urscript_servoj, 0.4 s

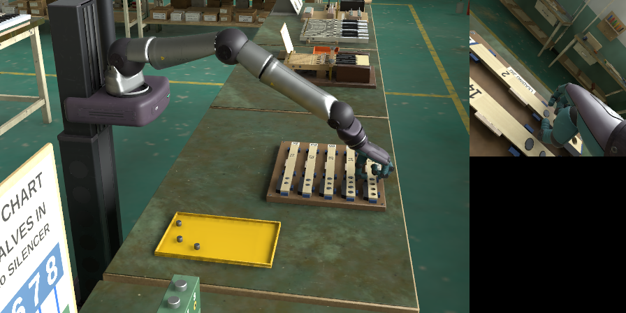R joints 13 79 6 39 18 29 -38, 812 -85 847, 0 0 -100, 98 19 0, 16, tips 17 25 106, 18 68 107, 6 43 70, -10 41 60, -22 40 55. Torso joints 738. Base. Camera 697 -1621 1621, -17 89 -42, 98 18 0
servoj([0.2246, 1.3788, 0.1071, 0.6843, 0.3164, 0.5037, -0.6652])
rq_move(213)
set_thumb([0.017, 0.025, 0.106])
set_index([0.018, 0.068, 0.107])
set_middle([0.006, 0.043, 0.070])
set_ring([-0.010, 0.041, 0.060])
set_little([-0.022, 0.040, 0.055])
set_torso([0.738])
set_base([0.000, 0.000, 0.0000])

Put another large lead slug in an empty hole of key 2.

servoj([0.2278, 1.3525, 0.1076, 0.7090, 0.3161, 0.5053, -0.6649])
rq_move(212)
set_middle([0.006, 0.043, 0.074])
set_ring([-0.010, 0.041, 0.063])
set_little([-0.021, 0.039, 0.059])
